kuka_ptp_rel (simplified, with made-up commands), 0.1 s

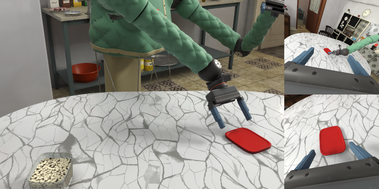R joints -58 128 28 112 -148 52 113, 828 -465 46, 69 -29 -66, -39 -92 0, 110. L joints 47 26 -28 114 -99 57 -4, 774 -3 342, 32 -93 -17, -92 -35 19, 110. Torso joints 560. Camera 1174 -1390 570, -58 70 -41, 77 63 -1

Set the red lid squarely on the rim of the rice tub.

R: PTP_REL {A1 -1.42, A2 0.38, A3 0.43, A4 -1.35, A5 -0.55, A6 -0.67, A7 0.38}
L: PTP_REL {A1 0.01, A2 -0.01, A3 0.00, A4 -0.05, A5 0.01, A6 0.00, A7 -0.02}
